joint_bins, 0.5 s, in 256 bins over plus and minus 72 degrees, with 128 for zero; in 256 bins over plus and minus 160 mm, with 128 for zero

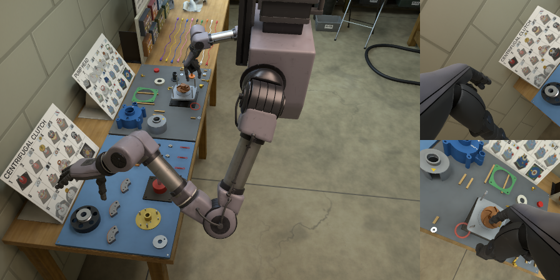R joints -17 61 103 55 -71 22, 338 -534 172, -46 8 -88, 87 -15 -47, 23, tips 27 37 124, 26 107 124, 5 41 69, -11 38 61, -27 36 55. L joints 12 34 126 25 -82 1, 523 386 388, 26 20 -94, -95 24 -21, 96, tips 15 12 123, 26 -105 124, 5 -106 125, -16 -106 122, -40 -102 103. Torso joints 718. Base. Camera 83 973 1213, 9 -71 -70, -99 -13 0

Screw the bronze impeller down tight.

128 128 128 128 128 128 191 123 112 125 128 128 128 128 129 130 128 128 129 128 129 130 128 128 128 128 128 128 255 128 128 128 128 128 128 128 128 128 128 128 128 128 128 128 128 128 128 128
